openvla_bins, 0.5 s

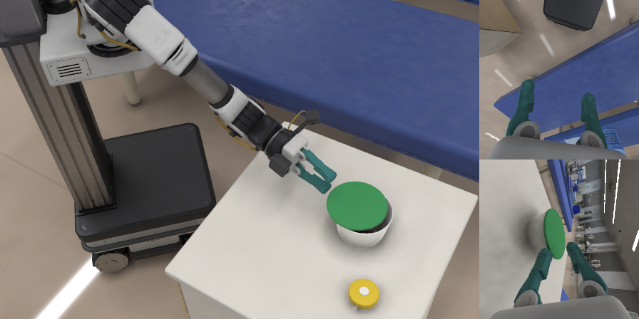R 155 38 1032, 74 61 -28, 11 -53 -84, 24. L 23 -458 1385, 7 66 75, -21 -72 66, 72. Camera 887, -7 -66 -75

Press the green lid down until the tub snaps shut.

137 135 121 128 128 128 85 128 128 128 128 128 128 255
